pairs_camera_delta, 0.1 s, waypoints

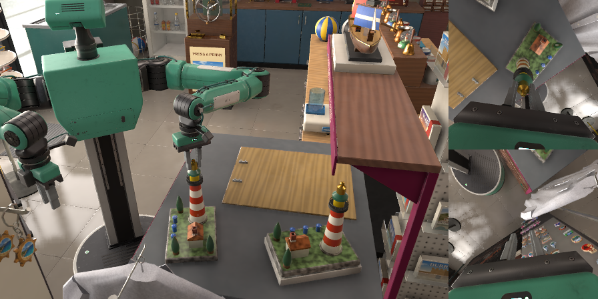R -445 132 967, 3 85 53, 80 30 -53, 28. L -100 49 1232, 2 85 52, -89 26 -39, 24. Base. Camera 954, -2 -85 -53

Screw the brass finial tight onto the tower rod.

R: position x=+0 y=+1 z=+1 rotation rx=+0.2 ry=-0.3 rz=+0.6 | L: position x=+0 y=+1 z=+0 rotation rx=+0.7 ry=+32.5 rz=+19.9 grip=-24 | base forward=+0 left=+0 turn_left=+0.0
